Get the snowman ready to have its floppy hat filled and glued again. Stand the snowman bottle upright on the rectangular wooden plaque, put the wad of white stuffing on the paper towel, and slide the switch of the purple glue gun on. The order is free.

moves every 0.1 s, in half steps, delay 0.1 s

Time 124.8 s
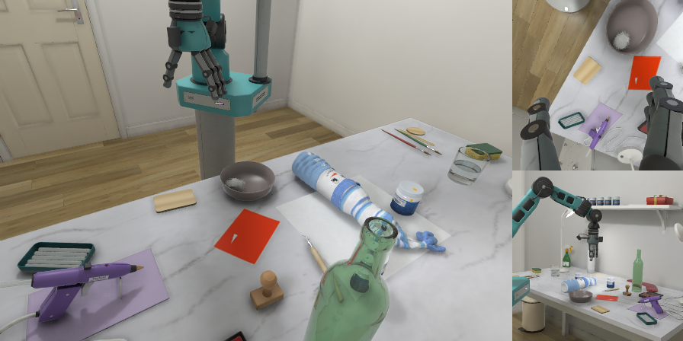C534 R462546396500600500594500465106t500436622i519562623m500562623r481562623

hold
R498504489498498501500t500503500i500496500m500496500r500496500
R491512472494494502500t500507500i500493500m500493500r500493500
R484522451488490503500t500510500i500490500m500490500r500490500
R479530430483486507500t500511499i500490499m500490499r500490499
R475538416481482508500t500510499i500489499m500489499r500489499
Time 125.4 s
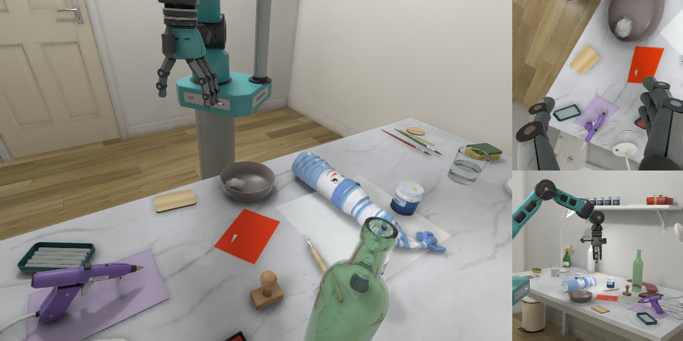C534 R458551385497600492596501472092t500445622i519552624m500552624r481552624

R473540410478480507500t500508500i500489500m500489500r500489500
R472540408478480507500t500506500i500490500m500490500r500490500
R472540408478480507500t500505500i500494500m500494500r500494500
R470540409477480508500t500506500i500496500m500496500r500496500
R472540408477482508500t500504500i500499500m500499500r500499500
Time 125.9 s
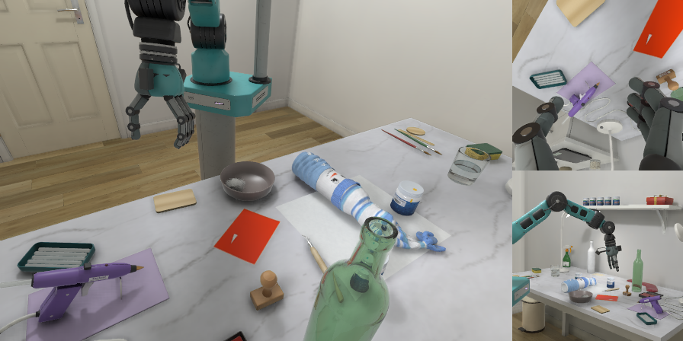C534 R450562359493596471599504490071t500454622i519540623m500540623r481540623

R472542408478482507500t500506500i500494500m500494500r500494500
R471546411478480507500t500499499i500499500m500499500r500499500
R472550413480482509500t500502499
R473554414481484508500t500504500i500499500m500499500r500499500
R475558420482484505500t500503500i500501500m500501500r500501500
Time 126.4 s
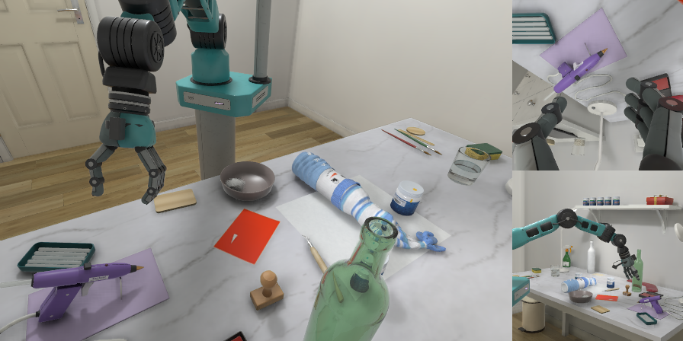C534 R442575334493588453599512506065t500458622i519538623m500538623r481538623

R477562431483486504500
R483556446488490503500
R489544466492494503500
R495526482
R498510494
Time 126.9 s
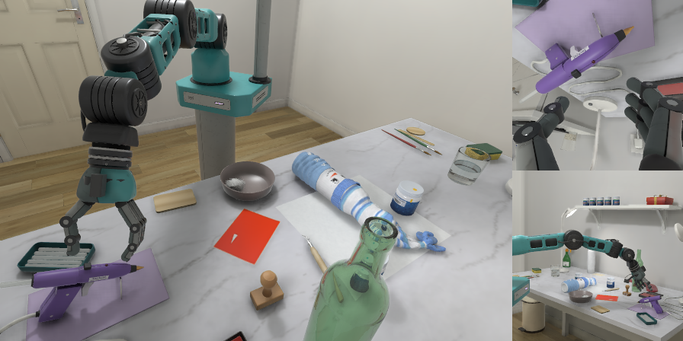C534 R438588321494583445598515513064t500459622i519538623m500538623r481538623

hold
hold
R500502500
R499512498
R496522498
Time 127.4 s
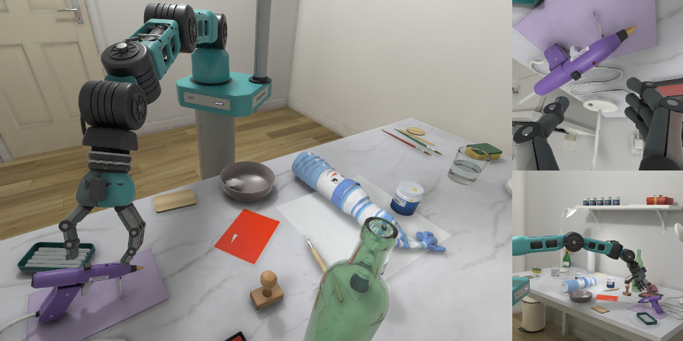C534 R438589321494583445598515513064t500459622i519538623m500538623r481538623

R497526499
R500526500
R504520502
R509510506
R512506507
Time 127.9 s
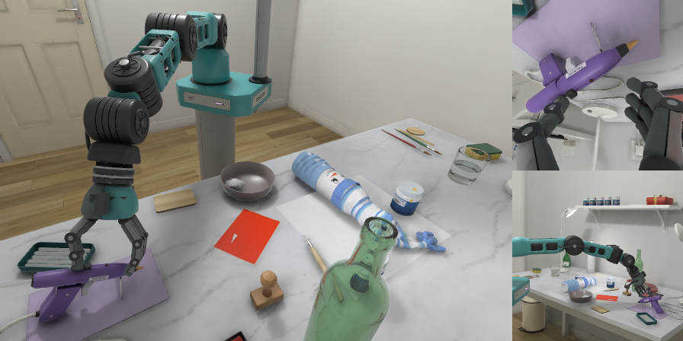C534 R438595322494583445598515513064t500459622i519538623m500538623r481538623

R512506507
hold
Rt500501500
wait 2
R500484500
R503464505t500502500i500498500m500498500r500498500
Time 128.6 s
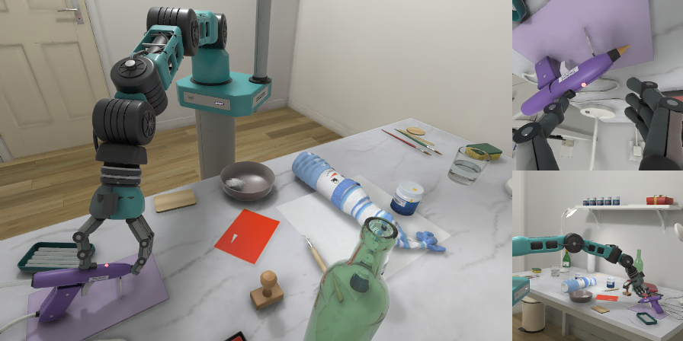C534 R440595323494583445598516513064t500459622i519538623m500538623r481538623

R512446521502506499500t500505500i500495500m500495500r500495500
R525442541506512498500
R537460562509518496500i500495500m500495500r500495500
R545486578513522494500t500501500i500499500m500499500r500499500
R550498585513524494500t500507500i500496500m500496500r500496500
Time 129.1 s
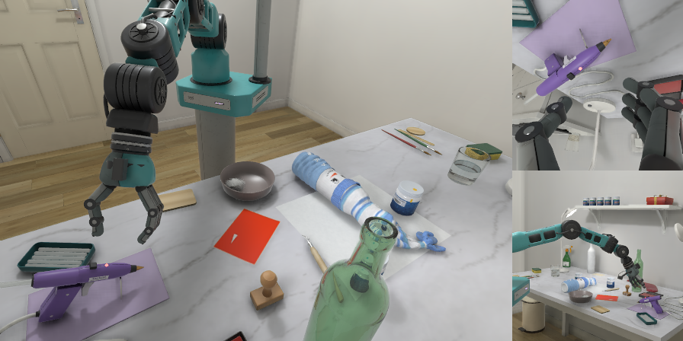C534 R446583334491586449599513503055t500464622i519533623m500533623r481533623

R553500585513524494500t500501500i500499500m500499500r500499500
R553500585513524494500t500503500i500498500m500498500r500498500
R550502585513524494500i500501500m500501500r500501500
R550502585513524494500i500501500m500501500r500501500
R550502585513524494500i500501500m500501500r500501500
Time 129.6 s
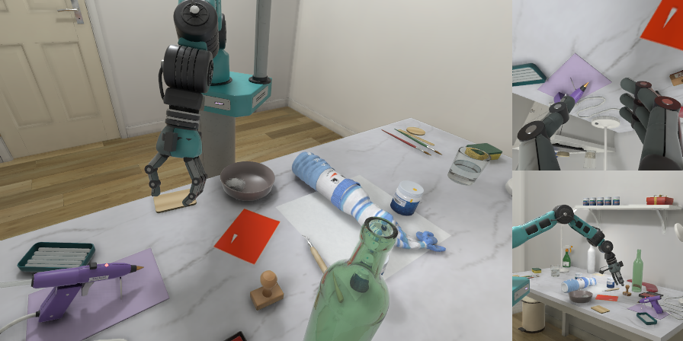C534 R460584358486591462598507481051t500466622i519532623m500532623r481532623

R550500585513526494500
R550502585513526494500
R550504585513524494500
R550508585513524494500
R549518583513524494500
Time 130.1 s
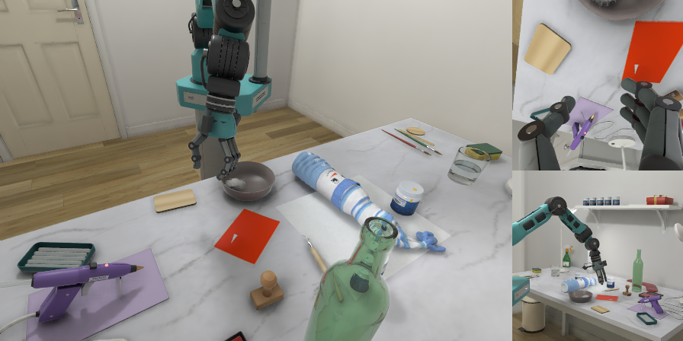C534 R474584382484596476591505459051t500467622i519533623m500533623r481533623

R547530577513522494500
R539546565513520494500
R530556552511518495500
R519550531505512497500
R508538516503506498500
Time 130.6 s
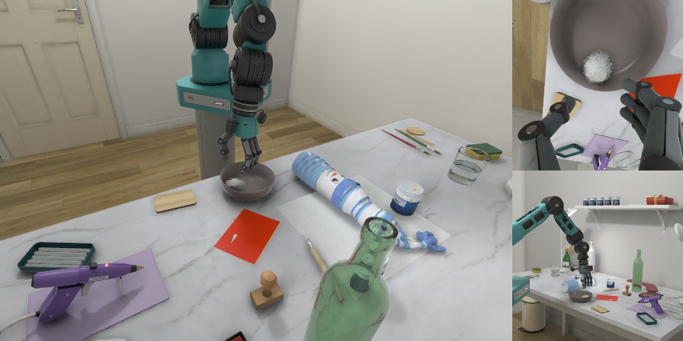C534 R485596400486598489582505443051t500467622i519533623m500533623r481533623

R503520505
hold
hold
hold
hold
R501516497
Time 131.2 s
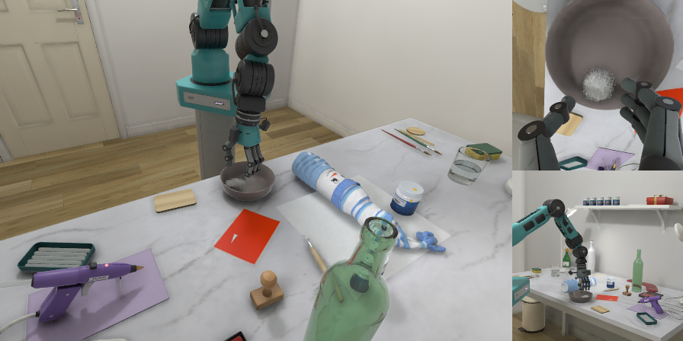C534 R486599401486599490581505442051t500467622i519533623m500533623r481533623

R499534496501500502500
R498540497
R496538498
R495534496
R495528496
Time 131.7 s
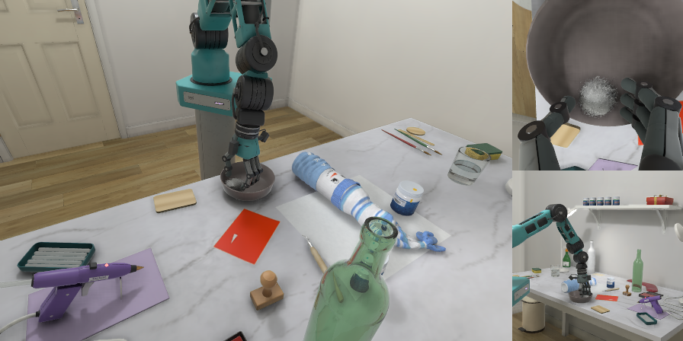C534 R485609400485598490581506442051t500467622i519533623m500533623r481533623

R496516498
R500504500
hold
Rt500502500i500498500m500498500r500498500
Rt500505500i500495500m500495500r500495500
hold
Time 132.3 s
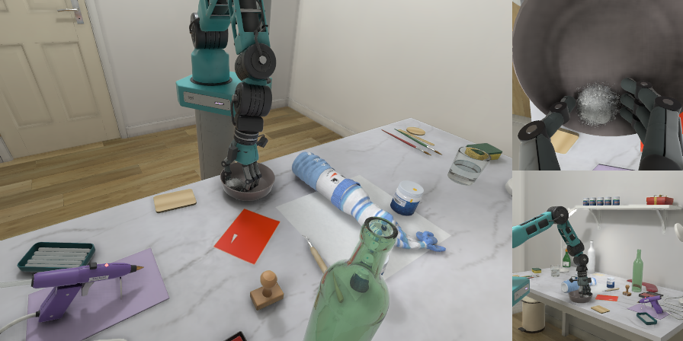C534 R485611400485598490581506442048t500468622i519531623m500531623r481531623

Rt500505500i500495500m500495500r500495500
Rt500505500i500495500m500495500r500495500
Rt500505500i500495500m500495500r500495500
Rt500502500i500499500m500499500r500499500
Rt500506499i500497500m500497500r500497500
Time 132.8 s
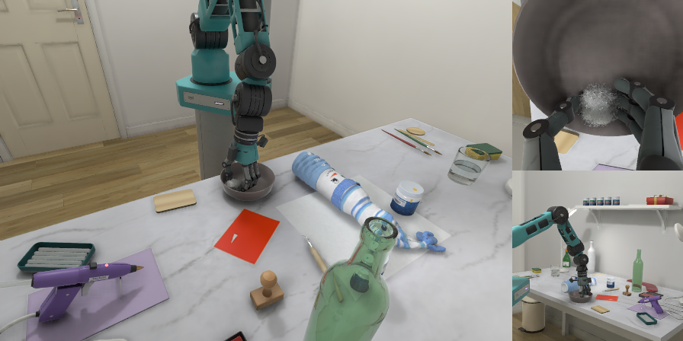C534 R485611400485598490581506442036t500474622i519525623m500525623r481525623

Rt500509498i500495499m500495499r500495499
Rt500510497
Rt500508498i500495499m500495499r500495499
hold
Rt500501500m500498500
Rt500499501
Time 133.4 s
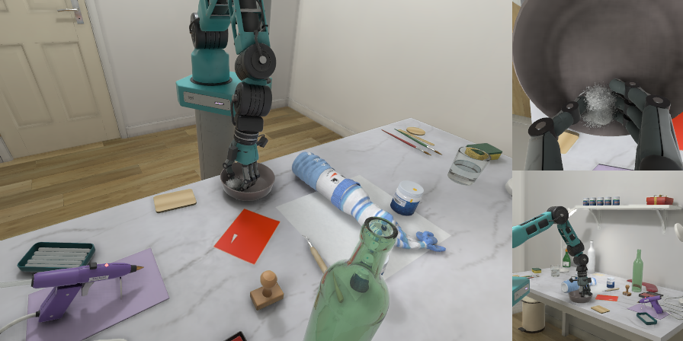C534 R485611400485598490581506442021t500483620i519519622m500519622r481519622

hold
R500498500t500498502i500500501r500500501
R503482501t500498501
R507462503
R516440502500498500500
R527428497499494498500
R550440478498486497500m500500501
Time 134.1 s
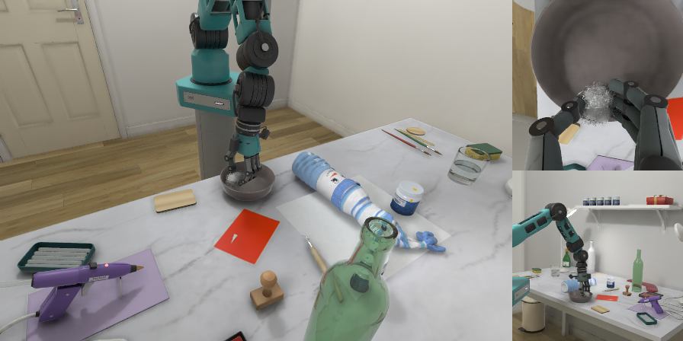C534 R488601400486598490582506443023t500481621i519519623m500519622r481519623

R572466461497476495500
R582488450497472495500
R584500446496472493500
R584506446497470492500
R584504446496470493500
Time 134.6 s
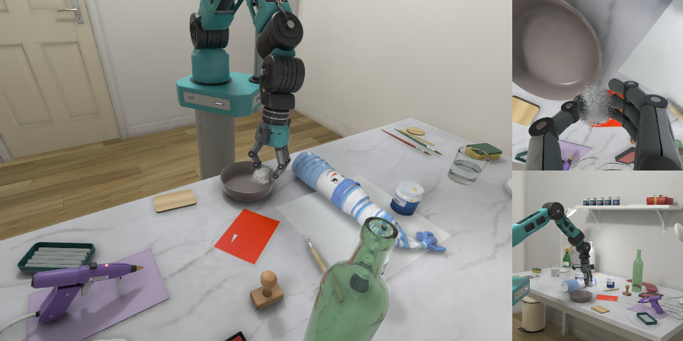C534 R508595388494599484593500463024t500481621i519519623m500519623r481519623

R583506444494470492500
R583510444494470492500
R580520446496470493500
R574534452496470493500
R554554466496474493500
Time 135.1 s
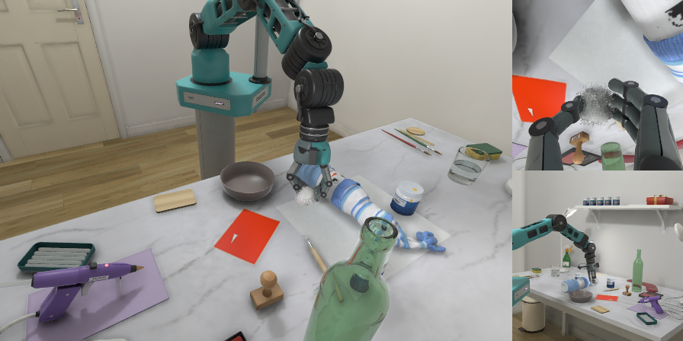C534 R531598372505598481599493492024t500481621i519519623m500519623r481519623

R531566479496480493500
R515556490498488497500
R507538496
R502518499499498498500
hold
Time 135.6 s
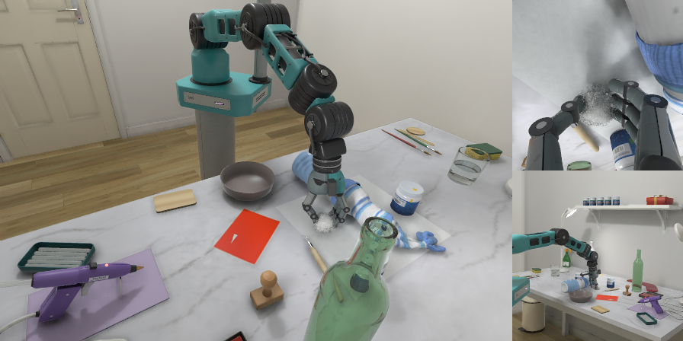C534 R538612368511597480599490505024t500481621i519519623m500519623r481519623

hold
R500500500
hold
Rt500496501i500503500m500503500r500503500
Rt500489501i500510500m500510500r500509500
Rt500485500i500514500m500514500r500514500
Rt500487500i500512500
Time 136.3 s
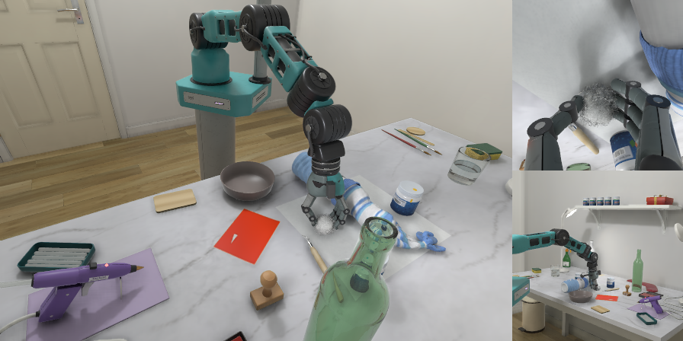C534 R538612368511597480599490505038t500474622i519526623m500526624r481526623

hold
hold
hold
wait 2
R500484500501496502500
R500462500505492504500t500498500i500502500m500502500r500502500
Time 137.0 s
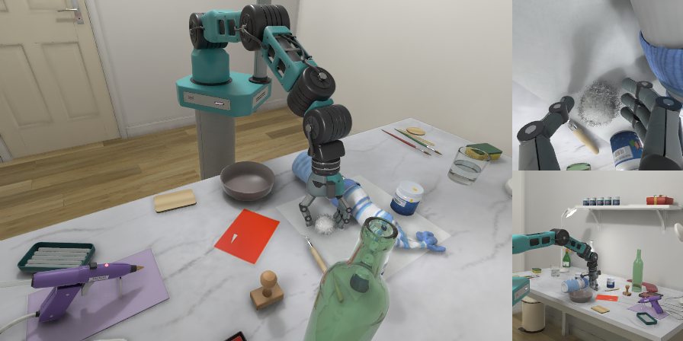C534 R538612368511597480599490506053t500465622i519533623m500533623r481533623

R499438498509486506500t500495500i500505500m500505500r500505500
R500424500513480508500t500492500i500508500m500508500r500508500
R502418503514476510500t500489500i500511500m500511500r500511500
R504424509515474512500t500488500i500512500m500512500r500512500
R510444529517472510500t500487500i500512500m500512500r500512500
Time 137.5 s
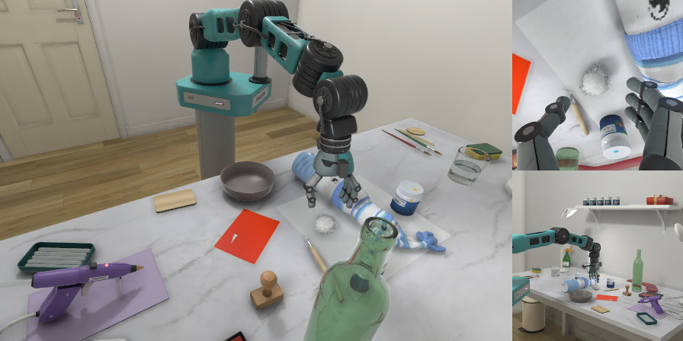C534 R538593369507599492597495522069t500458622i519542623m500542624r481542623

R518468551517472510500t500486500i500512500m500512500r500512500
R524492568518474512500i500509500m500509500r500509500
R529508579518474512500t500492499m500506499
R529514579514474510500
R528514573513478508500t500498500
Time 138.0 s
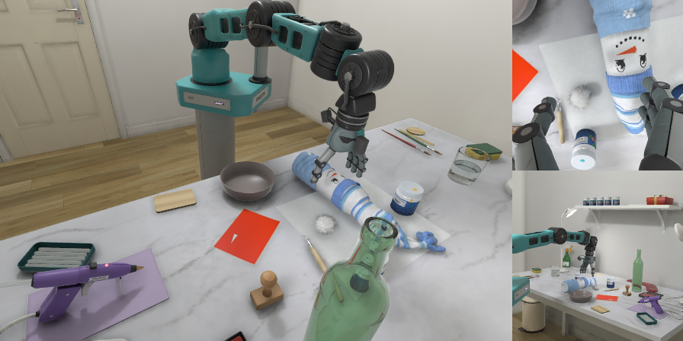C534 R544588386496600508589500546098t500443622i519556624m500556623r481556623

R519512557512484507500t500499500
R513508537508488504500
R507502517504494502500
R502502506501498502500
R500502500
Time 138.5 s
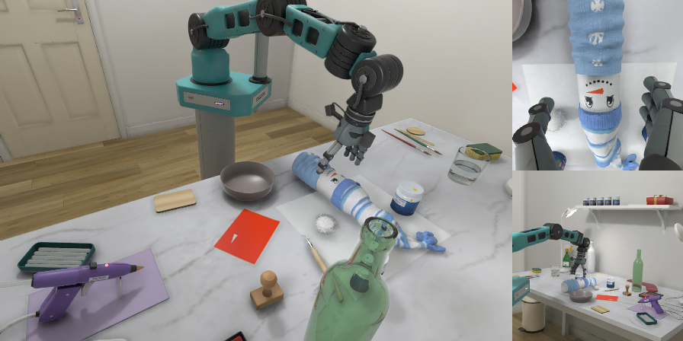C534 R548590397490598514582500557100t500442622i519557623m500557623r481557623

hold
hold
R501514497
R502530496t500502500i500499500m500498500r500499500
R502548496500502500500t500503501m500498501
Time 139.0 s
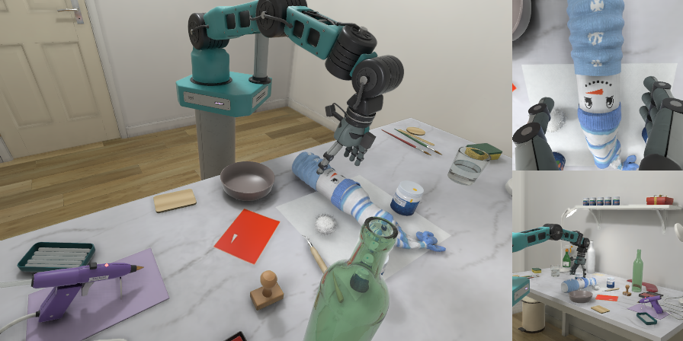C534 R548593397490598514582500557100t500442622i519557623m500557623r481557623

R502558496t500511502i500495501m500494501r500495501
R502554499t500502500i500498500m500497500r500498500
R502544499t500503500i500496500m500496500r500496500
R500534500t500500499i500500499m500501499r500499499
R500526500t500510501i500495501m500495501r500495501
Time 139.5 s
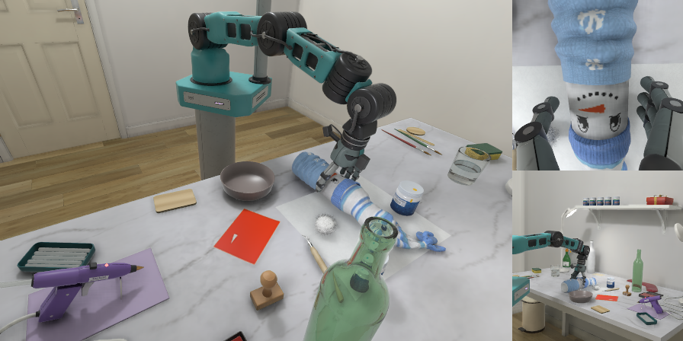C534 R549606396490598514583500556090t500447623i519552624m500552623r481552624

R500514500t500498499i500500499m500499499r500500499
Rt500500499m500499500
Rt500508500i500495500m500495500r500495500
Rt500499499i500499500m500499500r500499500
Rt500502499i500496500m500495500r500496500
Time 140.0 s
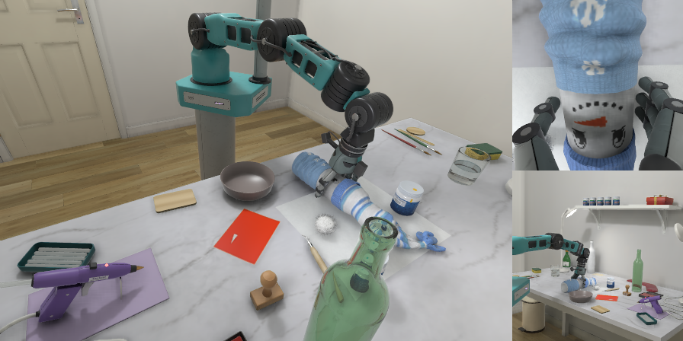C534 R549609396490598514583500556082t500452622i519549623m500548623r481549623

Rt500501499i500496500m500496500r500496500
Rm500495500
Rt500503500i500495500m500495500r500495500
Rt500503500i500496500m500495500r500495500
Rt500503500i500496500m500495500
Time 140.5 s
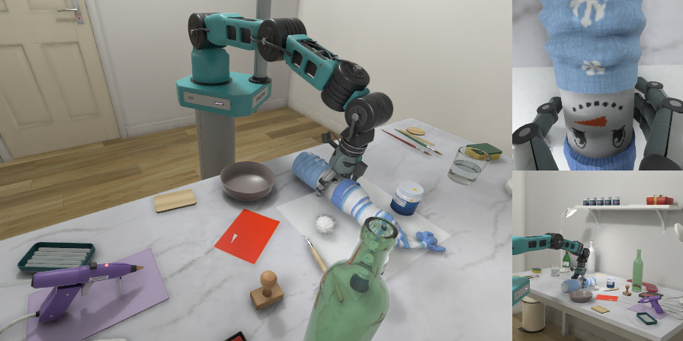C534 R549609396490598514583500556073t500454622i519543623m500542623r481543623

Rt500503500i500495500m500495500r500495500
Rt500504500m500501500r500495500
Rt500504500i500495500m500501500r500495500
Rt500502500i500500499r500495500
Rt500506500i500497500m500496500r500497500
Rt500519499i500491500m500489500r500491500
Rt500531495i500484499m500483498r500485498
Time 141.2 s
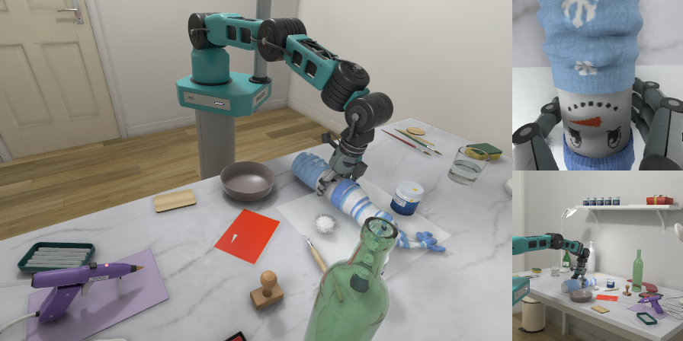C534 R549609396490598514583500556068t500457622i519540623m500540623r481538623

Rt500532494i500482499m500483499r500483498
Rt500533493i500480498m500481498r500481497
Rr500481497
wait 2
R500478500496502501500
R500456500491506501500
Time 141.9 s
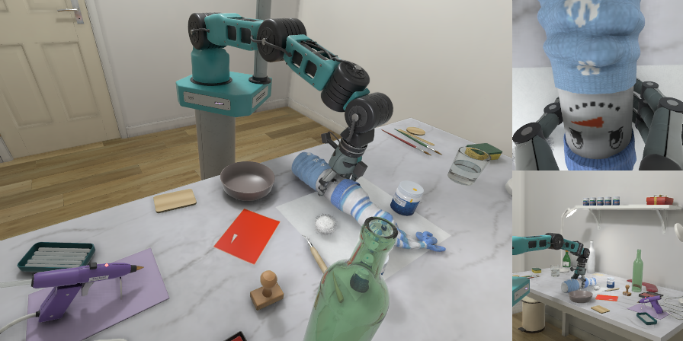C534 R549608396490598514583500556064t500460621i519539623m500538623r481537623

R492428498486510500500
R480410499479514502500
R463410499473518503500
R450424498471520503500
R439440495469520504500
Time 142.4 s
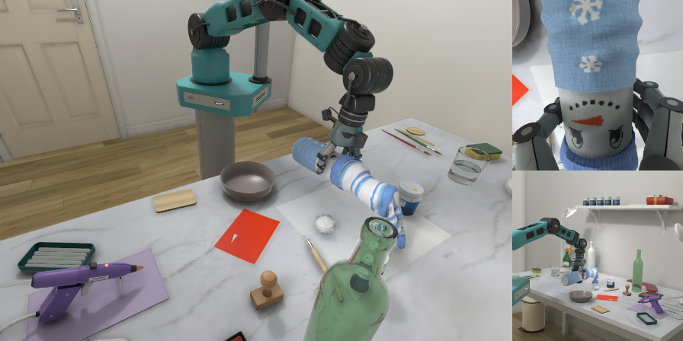C534 R542589395489599496589511543064t500460621i519539623m500538623r481537623

R432450495469520504500
R427456496469520504500
R428458493472520505500
R429462495472522505500
R429464495469522504500
